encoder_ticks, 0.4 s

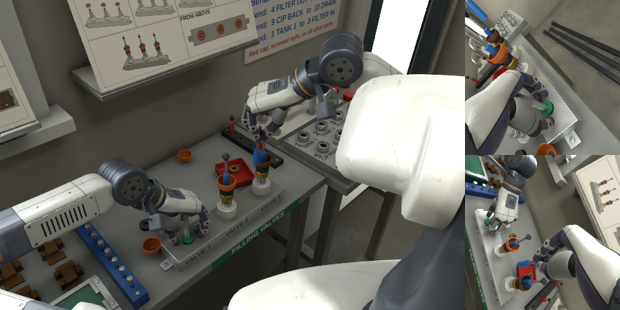R joints 85 21 -58 98 81 -76 -8, 533 48 1053, 24 6 -97, 20 97 11, 0, tips 15 41 124, 24 51 125, 6 53 125, -10 42 60, -21 40 54. L joints 80 71 -87 120 93 -50 -15, 457 209 849, 0 0 -100, -48 88 0, 39, tips 14 -20 124, 24 -73 125, 6 -73 125, -10 -41 65, -21 -40 59. Torso joints 589. Base. Camera -88 152 1484, 79 -6 -61, -8 -100 0
3015,2287,1387,3168,2964,1178,1961,0,15,41,124,24,51,125,6,53,125,-10,42,60,-21,40,54,2955,2852,1061,3416,3111,1476,1872,39,14,-20,124,24,-73,125,6,-73,125,-10,-41,65,-21,-40,59,589,0,0,2048

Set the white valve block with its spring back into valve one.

3017,2286,1388,3167,2966,1176,1961,0,16,45,123,23,49,125,6,51,124,-10,42,59,-21,40,54,3027,2856,1054,3423,3156,1436,1881,38,14,-20,124,24,-73,125,6,-73,125,-10,-40,66,-21,-39,59,588,0,0,2048
